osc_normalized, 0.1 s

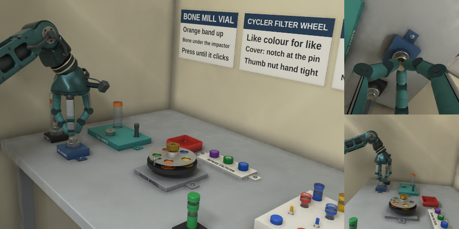R 461 -38 919, 0 0 -100, -93 36 0, 8, tips 0 -13 152, 10 6 152, -10 6 152. Camera -219 -657 1230, 86 43 -28, 46 -89 5

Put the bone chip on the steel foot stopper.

[0.000, 0.000, -0.017, 0.000, 0.000, 0.000, 1.00, 0.000, 0.000, 0.000, 0.000, 0.000, 0.000, 0.000, 0.000, 0.000]
